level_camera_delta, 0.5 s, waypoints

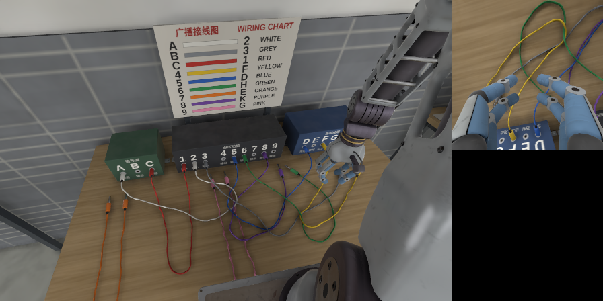R 337 534 392, 0 100 -5, -100 0 3, 32, tips 18 -24 147, 18 24 146, -18 24 146, -18 -24 147. Base. Head -10 47. Camera 637, 0 73 68, 100 0 0

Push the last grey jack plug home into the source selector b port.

R574525541500557499499t500500500i500500500m500501500r500500500 B500500500
